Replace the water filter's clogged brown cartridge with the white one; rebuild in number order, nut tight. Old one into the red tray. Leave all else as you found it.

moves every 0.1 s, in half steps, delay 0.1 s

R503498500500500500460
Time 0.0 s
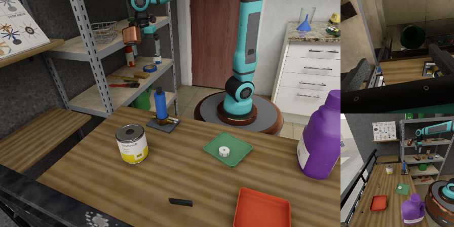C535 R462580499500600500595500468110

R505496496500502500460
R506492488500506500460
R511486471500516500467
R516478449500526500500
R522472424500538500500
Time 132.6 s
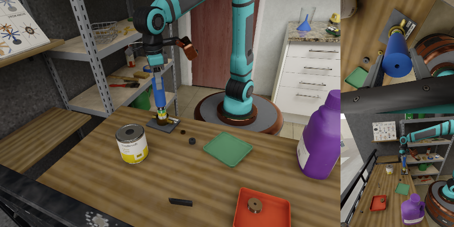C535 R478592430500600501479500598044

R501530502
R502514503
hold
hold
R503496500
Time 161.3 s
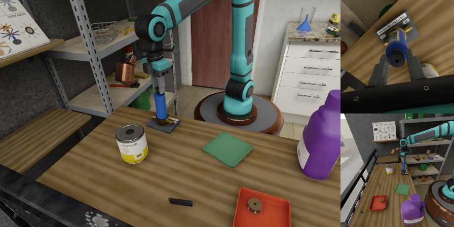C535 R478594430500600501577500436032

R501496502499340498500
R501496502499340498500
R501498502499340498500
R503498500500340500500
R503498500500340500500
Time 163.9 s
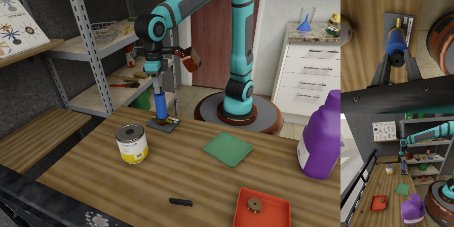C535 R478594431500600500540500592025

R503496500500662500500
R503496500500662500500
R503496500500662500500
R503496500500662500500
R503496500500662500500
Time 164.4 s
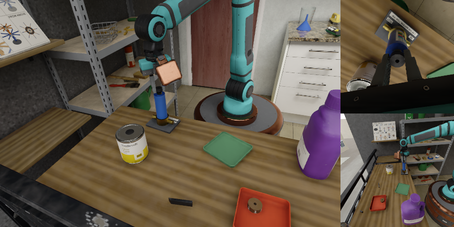C535 R478594431500600500599500512025

R503496500500660500500
R503496500500660500500
R503496500500660500500
R503496500500660500500
R503496500500660500500
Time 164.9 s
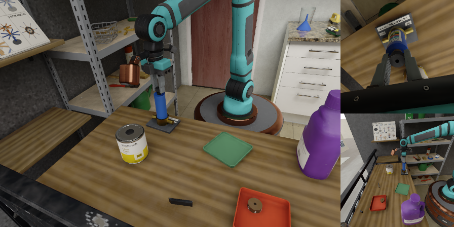C535 R478595431500600500553500415025

R503496500500660500500
R503496500500660500500
R501496502500660500500
R501496502500660500500
R501496502500660500500
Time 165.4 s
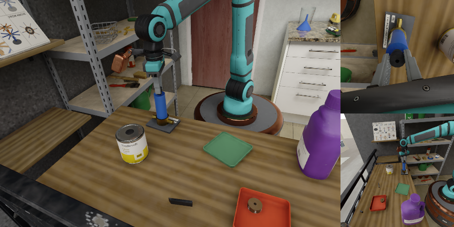C535 R478595430500600500464500407025

R501496502500660500500
R501496502500660500500
R501496502500660500500
R501496502500660500500
R502496503500660500500
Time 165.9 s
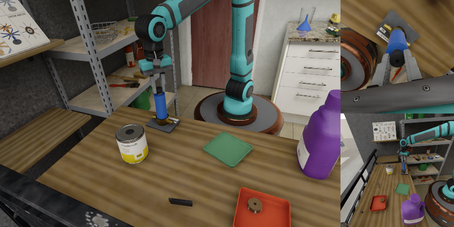C535 R478595430500600500402500482025

R502496503500654500500
R502496503500616500500
hold
hold
hold
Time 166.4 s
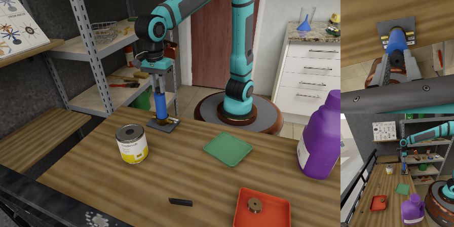C535 R478595430500600500413500550025

hold
hold
R503498500
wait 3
R502498503500498500510
R502496503500490500507
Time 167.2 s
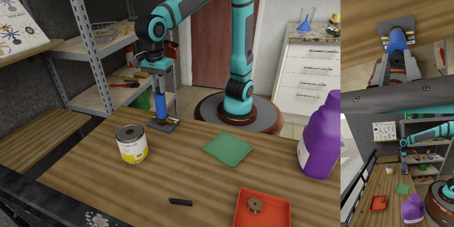C535 R478595430500600500414500551035

R502496503500452500500
R503496500500410500500
R503498500500374500500
R503498500500354500500
R503498500500344500500
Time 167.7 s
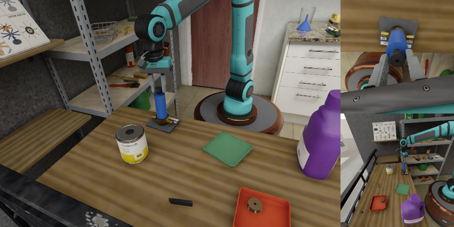C535 R478595430501600500400501501032

R501496502498340501500
R501496502498340501500
R501496502498340501500
R504498502500340503500
R503498500500340503500
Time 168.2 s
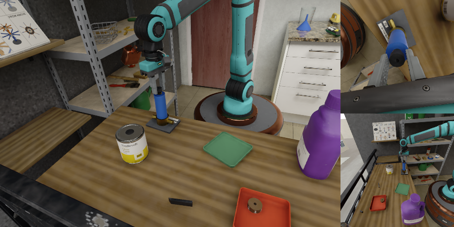C535 R478595431501600500447500415032

R504498502498340501500
R501496502500340500500
R501498502500340500500
R501498502500340500500
R503498500500340500500
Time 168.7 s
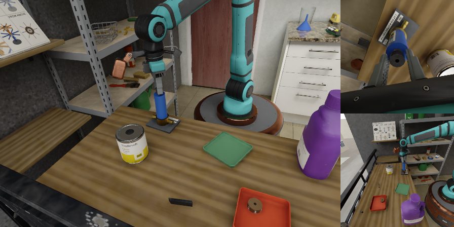C535 R478595430500600500546500411032

R504496502500340500500
R503496500500340500500
R501496502499340498500
R501498502499340498500
R501498502499340498500
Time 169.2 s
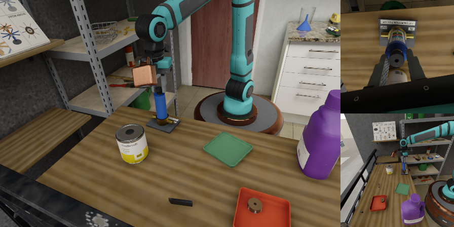C535 R478595430500600500600500493032

R501498502500340500500
R503496500500340500500
R503498500500340500500
R503498500502340499500
R501498502502340499500
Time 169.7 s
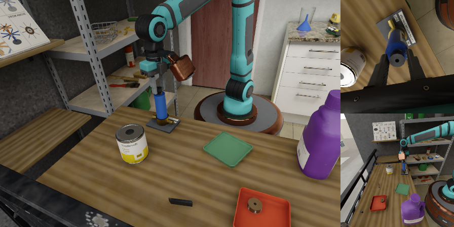C535 R478595430500600500557501582032

R501498502502340499500
R501496502500340500500
R504496502500348500500
R504496502500386500500
hold
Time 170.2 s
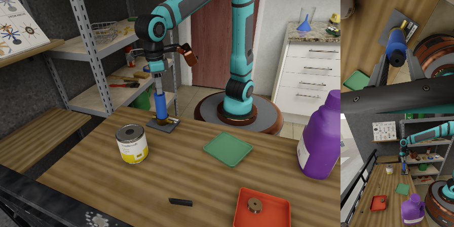C535 R478595431500600500463500593032

hold
R503498500501490502489
hold
hold
hold
R501498502500500500494
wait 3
R501498502500544500500
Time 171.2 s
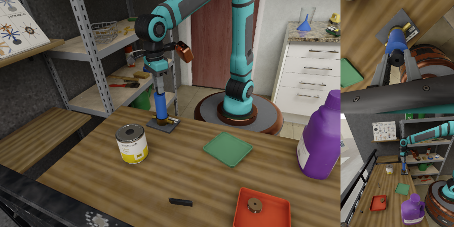C535 R478595431500600500451500587025

R503498500500588500500
R503498500500628500500
R501498502500646500500
R501498502500652500500
R501498502500656500500
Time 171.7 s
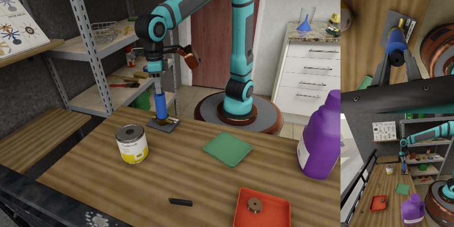C535 R478595430500600500529500596025

R501498502500656500500
R501498502500656500500
R501498502500656500500
R501498502500656500500
R502498503500656500500
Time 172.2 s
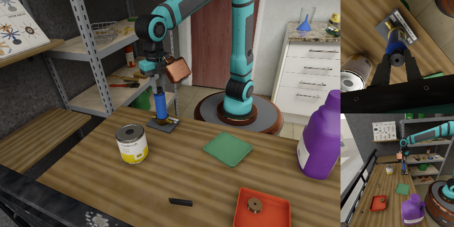C535 R478595430500600500593500536025

R502498503500656500500
R502498503500656500500
R502498503500656500500
R502498503500656500500
R504498502500656500500
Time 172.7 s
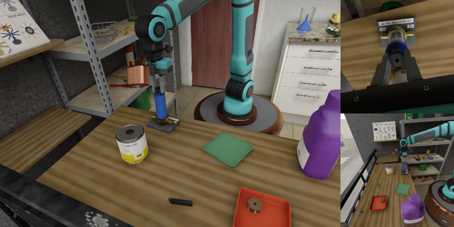C535 R478595430500600500581500441025

R504498502500656500500
R504498502500656500500
R504498502500656500500
R504498502500656500500
R504498502500656500500
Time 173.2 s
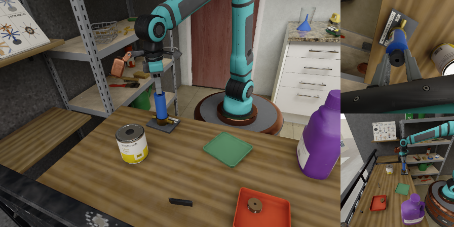C535 R478595431500600500494500400025

R504498502500656500500
R504498502500656500500
R503498500500652500500
R503498500500638500500
R503498500500620500500
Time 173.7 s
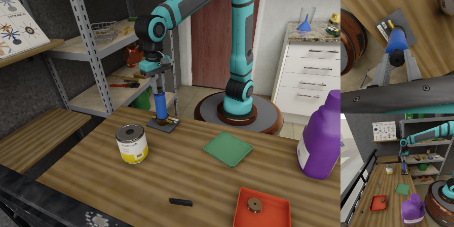C535 R478595431500600500413500450025

R503498500500606500500
R503498500500596500500
R503498500500594500500
R503498500500592500500
R503498500500592500500
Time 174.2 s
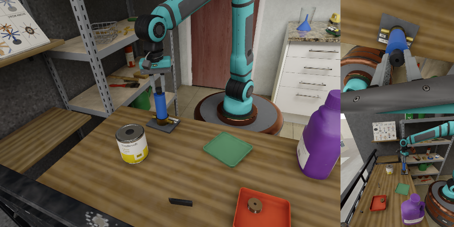C535 R478595431500600500401500513025

R503498500500588500500
R503498500500566500500
hold
hold
hold
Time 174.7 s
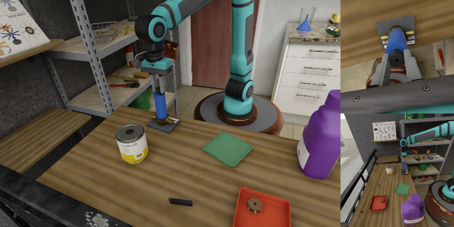C535 R478595431500600500414500550025

hold
hold
R503498500500500500510
R503498500500490500507
R503498500500458500500
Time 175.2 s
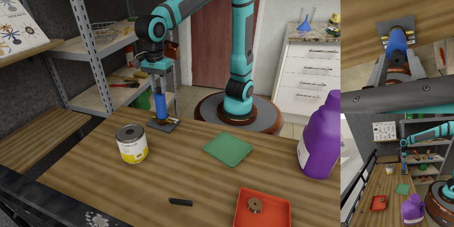C535 R478595430500600500414500550033

R501496502500418500500
R501496502500386500500
R501496502498366501500
R503498500498360501500
R503498500498356501500
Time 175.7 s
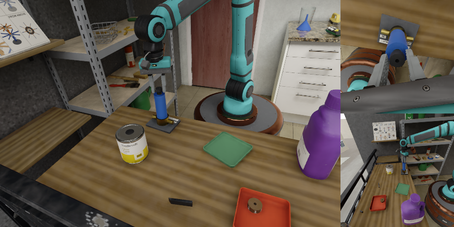C535 R478595430500600500401500487032

R503498500501354502500
R501496502501354502500
R501496502501354502500
R502496503498356501500
R504498502498356501500
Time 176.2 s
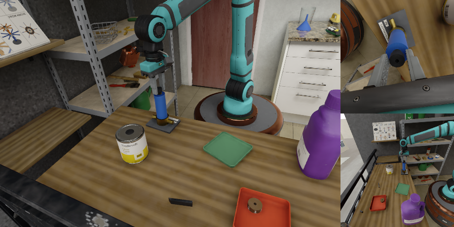C535 R478595430500600501451501413032

R504498502498354501500
R503498500500354500500
R501498502500360500500
R501496502500396500500
hold
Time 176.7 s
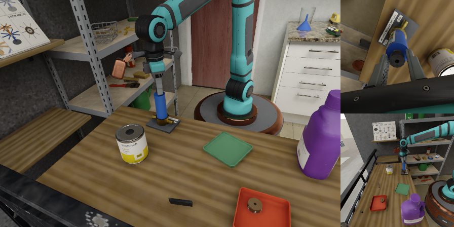C535 R478595430500600500538500408032

hold
R503498500500490500486
hold
hold
R503498500500500500500
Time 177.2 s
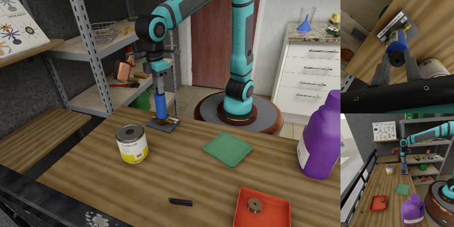C535 R478595431500600500549500413025

R503498500500504500500
R503498500500528500490
R501500502500554500500
R501500502500576500500
R501500502500586500500
R503502500500592500500
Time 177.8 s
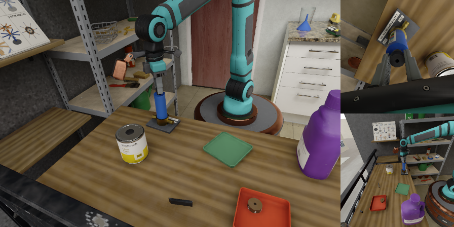C535 R478595431500600500516500401025

R503502500500590500500
R501498502500490500500
hold
hold
hold
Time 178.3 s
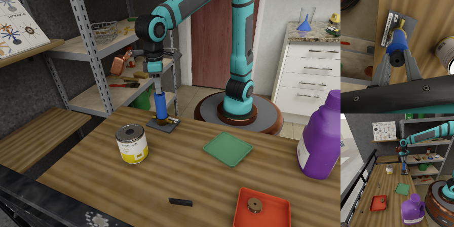C535 R478595431500600500509500400025

hold
R504500502500504500500
R504504502500516500500
R504504502500526500500
R503504500500530500500
